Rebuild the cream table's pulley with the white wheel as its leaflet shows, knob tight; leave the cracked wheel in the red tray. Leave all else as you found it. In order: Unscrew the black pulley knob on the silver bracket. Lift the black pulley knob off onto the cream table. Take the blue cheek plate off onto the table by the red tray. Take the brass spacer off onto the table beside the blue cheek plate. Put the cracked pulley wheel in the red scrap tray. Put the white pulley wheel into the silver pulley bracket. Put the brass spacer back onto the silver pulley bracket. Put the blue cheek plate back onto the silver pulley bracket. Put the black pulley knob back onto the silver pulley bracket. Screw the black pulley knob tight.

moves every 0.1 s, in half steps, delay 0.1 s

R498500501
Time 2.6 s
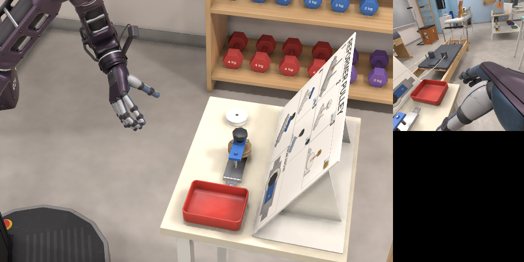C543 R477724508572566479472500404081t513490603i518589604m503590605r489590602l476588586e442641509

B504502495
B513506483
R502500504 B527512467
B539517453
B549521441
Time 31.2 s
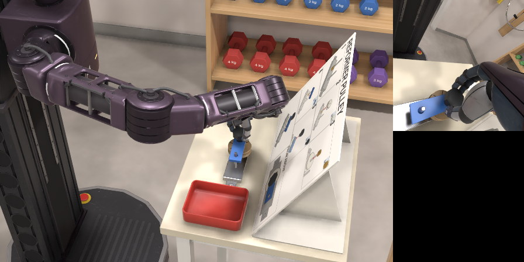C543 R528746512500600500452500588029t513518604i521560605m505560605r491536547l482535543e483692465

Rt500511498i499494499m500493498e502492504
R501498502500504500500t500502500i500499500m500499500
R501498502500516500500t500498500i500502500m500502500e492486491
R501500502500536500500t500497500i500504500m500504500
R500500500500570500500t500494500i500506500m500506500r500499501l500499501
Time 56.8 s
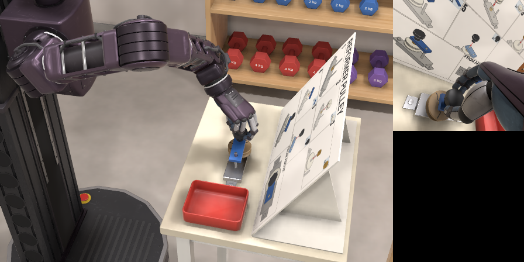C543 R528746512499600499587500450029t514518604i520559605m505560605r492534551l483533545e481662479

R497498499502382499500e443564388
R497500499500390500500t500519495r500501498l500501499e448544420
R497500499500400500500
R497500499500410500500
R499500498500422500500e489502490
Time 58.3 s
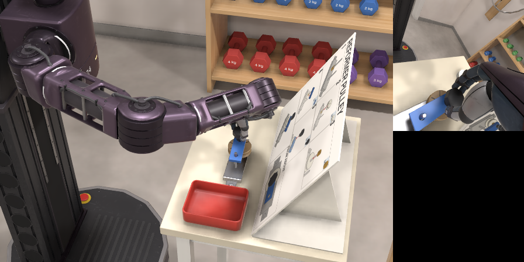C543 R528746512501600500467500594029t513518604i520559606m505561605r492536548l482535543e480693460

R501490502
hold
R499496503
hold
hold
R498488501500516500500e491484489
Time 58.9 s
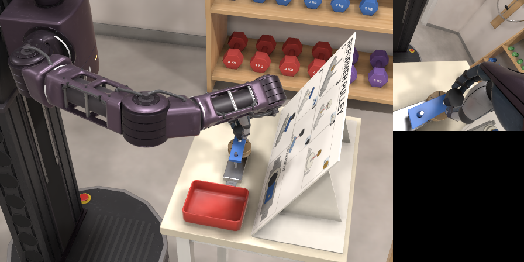C543 R528745512500600500462500593029t512518604i520559606m505561605r492536548l482535543e481692463

R497480503500532500500
R490474511499540498500
R477476523497540499500t502517496
R467480538500540500500
R458488549502538499500e473468479
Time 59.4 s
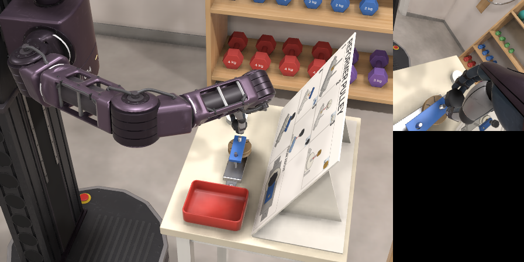C543 R526740514500600499486501599029t511518604i520559606m505561605r492536548l482535543e477687458

R453498553502538499500e477464486
R452504551500538500500
R457518547501538502500
R465534541500538500500
R475550528500540500500
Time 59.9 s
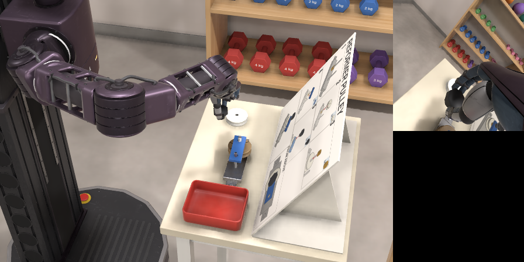C543 R516741526500600499520501598029t511518604i520559606m505560605r492536548l482535543e472678455

R487560514500540500500e513472525
R494562507500538500500t504518496i498490497e518492523
R495558504501538502500e517522508
R497546503502538499500e506552484
R501534502502538499500m501492498
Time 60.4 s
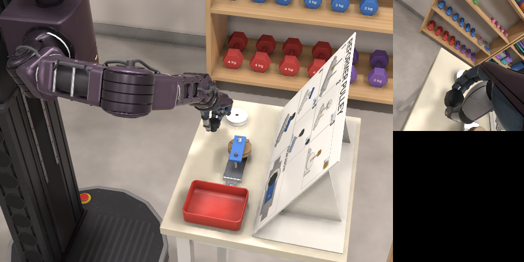C543 R512755530499600499551501586029t512517604i520558605m505560605r492536548l482535543e475674461

R503520501501526497500
R501514502
hold
hold
hold
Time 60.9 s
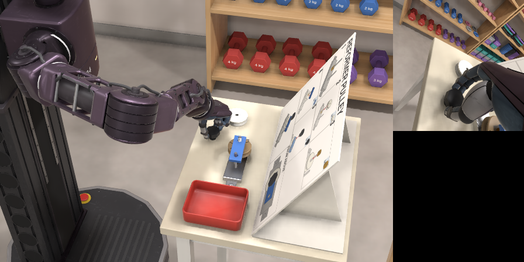C543 R512761530500600500566500575029t513517604i520558605m506560605r492536548l482535543e476685457

Rt500509498i499495499m500496499
Rt500499500i500499500m500499500
Rt500498500i500502500m500502500
R501498502500502500500t500497500i500504500m500504500
R500482500500516500500t500495500i500509500m500507500r500500501l500500501
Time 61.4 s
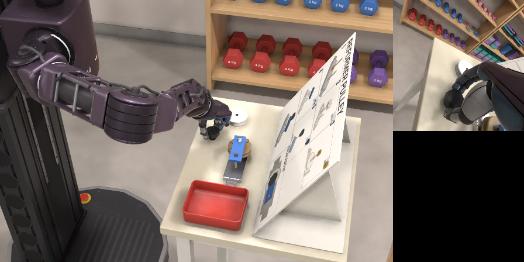C543 R512761530500600500566500575033t513515604i520560606m506561605r492536548l482535543e475685457

R498466501500532500500i500507500r500499504l501498502
R500452500502538499500t500498500i500504500r500499503l500498504
R503446497504538500500r500498503l500499503
R508444488504538500500r500498503
R513448479504538500500l500500501e483470492
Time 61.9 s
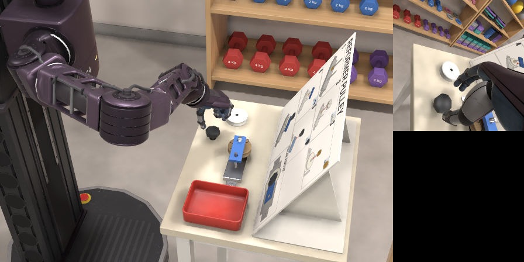C543 R513751529500600502584499554044t513511604i520567606m506567605r492534552l482533546e473684455

R521456467504538500500r500500502l500500501
R526468458504538500500l500500501
R530480452504540500500r500501502l501500503
R532492449504538500500
R532502449504538500500
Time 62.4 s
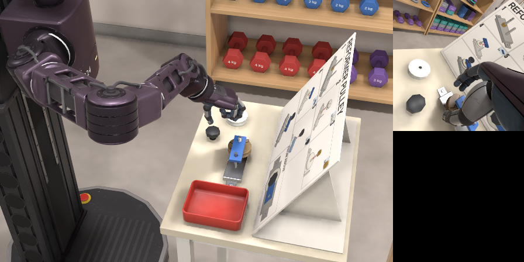C543 R519742519501600506597497523044t513511604i520567606m506567605r492534555l482533549e468680452

R532510449504538500500
R527520456504538500500
R522530464504538500500e504516498
R512534477504538500500
R507532491503536501500
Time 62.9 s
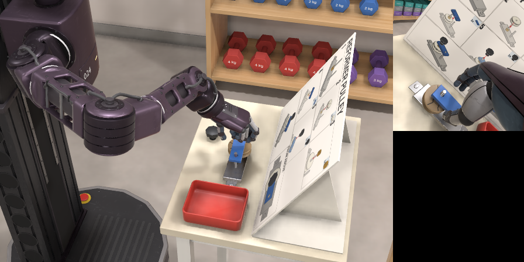C543 R526747507503599511599498489044t513511604i520567606m506567605r492534555l483533550e467684449

R502530499502524499500
R501526502
R498516501
R498506501
hold
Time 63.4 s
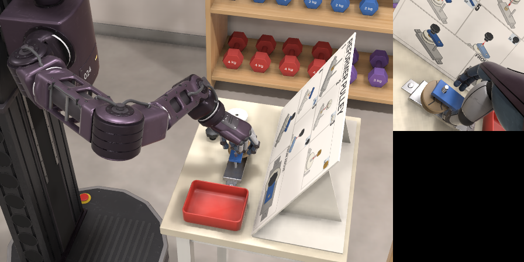C543 R527753506505599511597498475044t513511604i520567606m506567605r492534555l483533550e470688451

hold
Rt500505500i500495500m500495500
hold
Rt500505500i500495500m500495500
Rt500504500i500494500m500495500
Rt500504500i500494500m500495500
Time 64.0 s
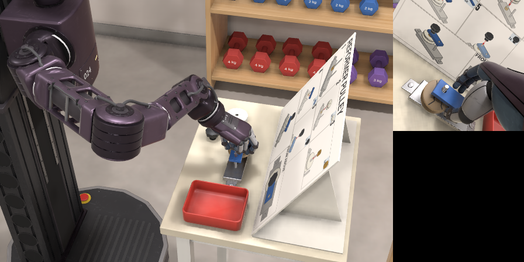C543 R527753506505599511597498475032t513516604i520561606m506561605r492534555l483533550e470689451

Rt500504500i500494500m500495500
Rt500504500i500494500m500495500
Rt500499500i500499500m500495500
Rt500504499i500497499m499498499
Rt501510498i499495498m499497498r500500498l500500498
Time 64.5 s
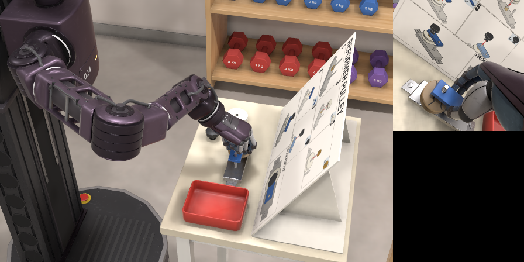C543 R527753506505599511597498475026t513518605i520557606m506556606r492534555l483533550e470688451

R497500503t501515497i499492498m499495498
Rm500494498r500500497l500500498
R499498503498500501500i499492498m500493498l500500498
R500492504486500504500i499491498r500500498
R500484504476500506500r500500498l500500498
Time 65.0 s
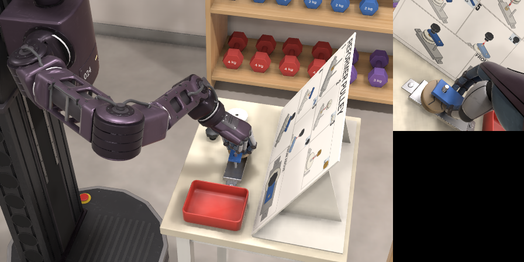C543 R527753506504599510597498475023t513520605i520556606m505556605r492534552l482533547e470688451

R500466504481500506500
R494450502r500500498l500501498e497456508
R466450493e478450494
R435466485r500500498l500501498e459456476
R410490478e449484463
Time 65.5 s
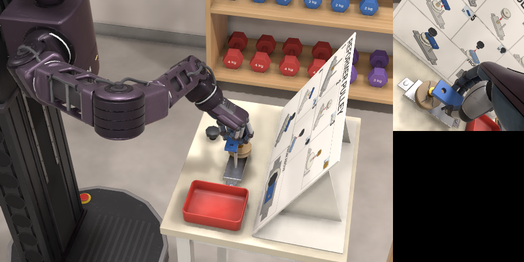C543 R523744505502600500597498475023t513520605i520556606m505556605r492534550l482534545e471679454

R403516477e449512459
R424556481m500494498r499501499l500501499e470540467
R457588490e502558488
R482594499
R494576501
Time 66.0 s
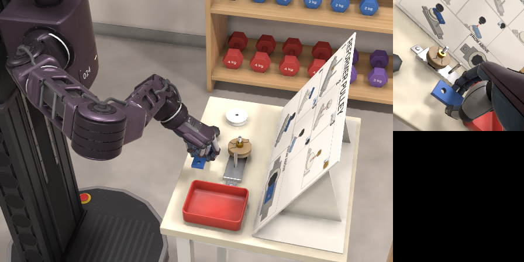C543 R505756500501600500597499475023t513520605i520555606m506556605r491534548l482535543e463684446

R496548502r500501499
R498524501
hold
hold
Rt501511497i499494498m500496498r500501500
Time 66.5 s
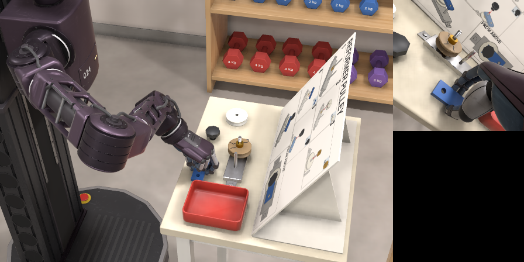C543 R505764500501600500597499475023t513520605i520555606m506556605r491535547l482535543e465691447

Rt500504499i500498499m500498499r500501500
Rt500499500i500501500m500501500r500499500
R499500503t500497500i500503500m500503500r500499500
R499484503t500495500i500505500m500505500
R499464503t500492500i500510500m500508500r500500503l500499503
R506430504t500496500i500507500m500506500r500499503l500499502e486450497
R516408511t500499500i500503500r500499506l501498504e489434505
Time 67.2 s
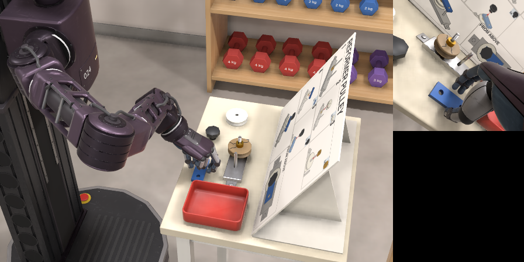C543 R505761500501600500597499475035t513514604i520562606m506562605r492535548l482535543e464690446

R539408525t500501500l500499502e508428523
R564428538l501498503e531426547
R586466548m499500500r500500502e554450564
R591502550499500498500r500500502l501499502
R571538539499500498500l500500501
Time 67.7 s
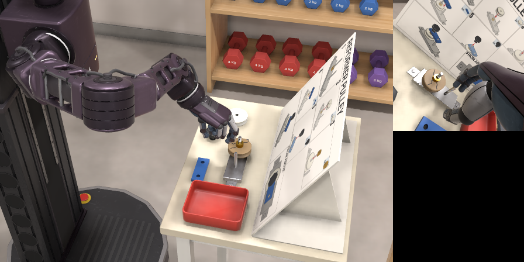C543 R517743507501600500597499475039t513513604i520565606m506565605r492534554l482532548e469673455

R544558522
R519554509l500501501
R503538503
R497520503
hold
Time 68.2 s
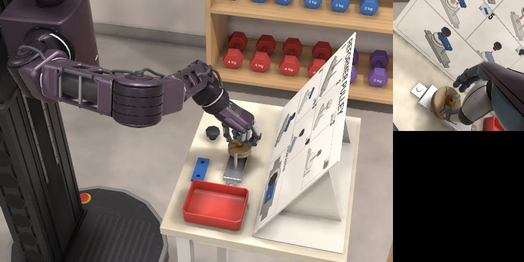C543 R528754512502600499597498475039t513513604i520565606m505565605r492534555l482533550e479680462

hold
hold
Rt500505500i500494500m500495500
hold
Rt500505500i500494500m500495500
Rt500504500i500493500m500495500
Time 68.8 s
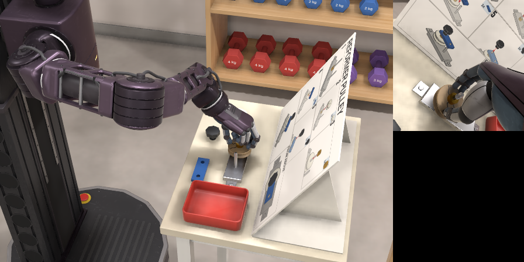C543 R528755512502600499597498475032t513517604i520561606m505562605r492534555l482533550e479681462

Rt500504500i500493500m500495500
Rt500504500i499493500m500495500
Rt500504500i499493499m500495500
Rt500504500i500493499m500495500
Rt500504500i500498500m500495500
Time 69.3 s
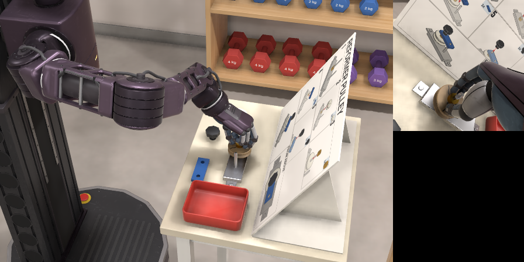C543 R528755512502600499597498475017t513522605i520551606m505554605r492534555l482533550e479681462

Rt500505500m500495500
Rt500505500m500499500
Rt500503499i499496499m500498499
Rt500507497i499493497m500495497r500500498l500500499
Rt500511496i499491497m500493497l500500498
